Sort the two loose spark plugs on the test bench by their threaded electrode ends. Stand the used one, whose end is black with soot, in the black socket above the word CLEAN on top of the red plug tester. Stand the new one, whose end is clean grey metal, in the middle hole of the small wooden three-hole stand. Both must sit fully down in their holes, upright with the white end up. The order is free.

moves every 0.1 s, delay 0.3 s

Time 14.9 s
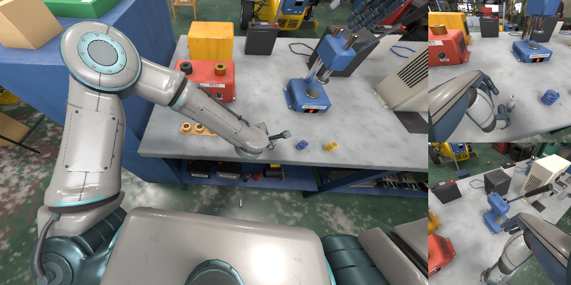C559 R577534359455587521585535540093t515490622i521603619m504605623r487605619l472601598e598524262 L558625325560580497505492400009t517472604i518432605m506464586r492468578l482468570e459536307

L506502500i500500501m500500501l500500501
hold
Lr499500500
hold
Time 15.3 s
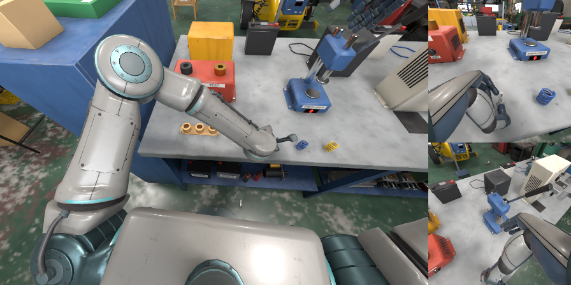C559 R577534359455587521585535540093t515490622i521603619m504605623r487605619l472601598e598524262 L564628326561580497506492400008t517472604i518433605m506464586r492469578l482468570e466539308

Lt500501500
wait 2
Lt500495500i500505499
L500501500t500495500
Li501505499
Li501505499
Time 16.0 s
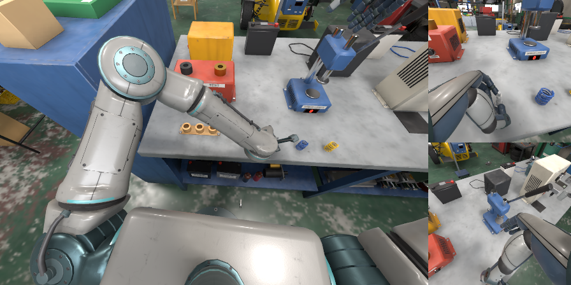C559 R577534359455587521585535540093t515490622i521603619m504605623r487605619l472601598e598524262 L565628325561579497506492400008t517472604i518433606m506464587r491469578l481468571e466539308

Lt500499500i501505499
Lt500502500i500505499
Lt500504500i500505499
Lt500499499i500501499l501500500
